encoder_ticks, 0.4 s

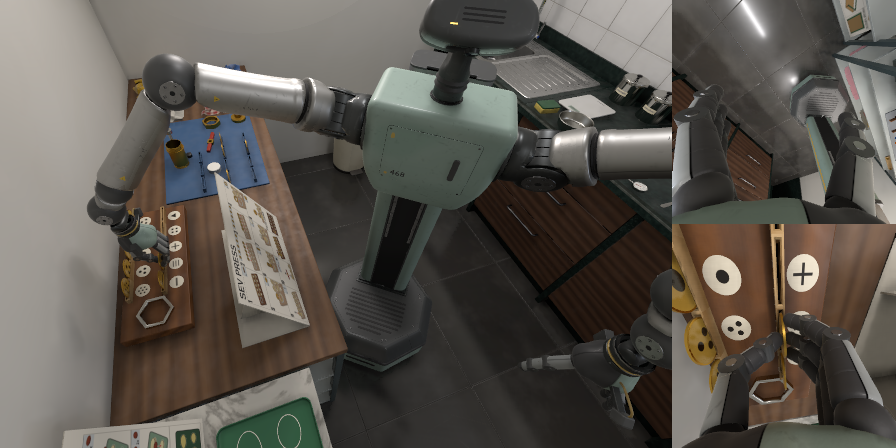R joints -51 132 -25 79 -8 44 -8, 400 -657 865, -9 10 -99, -64 76 13, 0, tips 0 -10 145, 23 8 147, 0 8 146, -23 7 147. L joints -23 131 17 122 -59 25 -127, 435 372 1035, 0 0 -100, 0 -100 0, 126, tips 0 76 145, 23 -74 147, 0 -74 147, -23 -74 147. Torso joints 735. Base. Camera 730 -34 1706, -59 -16 -79, -32 95 4
1467,3546,1769,2943,1952,2543,1960,0,0,-10,145,23,8,147,0,8,146,-23,7,147,1789,3538,2240,3431,1372,2336,603,126,0,76,145,23,-74,147,0,-74,147,-23,-74,147,735,0,0,2048

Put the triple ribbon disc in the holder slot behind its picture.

1488,3556,1753,2953,1951,2551,1945,9,0,-15,145,23,14,147,0,14,146,-23,12,147,1790,3537,2240,3431,1371,2336,603,126,0,76,145,23,-74,147,0,-74,147,-23,-74,147,735,0,0,2048
